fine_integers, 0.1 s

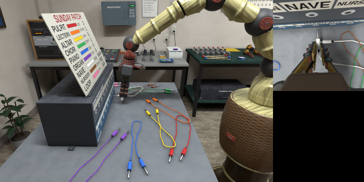R 699 -321 65, 16 -5 -99, -34 -94 -1, 12. Base. Camera 895 552 494, -27 -87 -42, -95 30 -1
69909,-32071,6514,30586,-5381,2651,1247,0,0,0

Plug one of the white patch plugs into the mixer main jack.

70256,-31816,6523,30478,-5346,2627,0,3,-4,-1
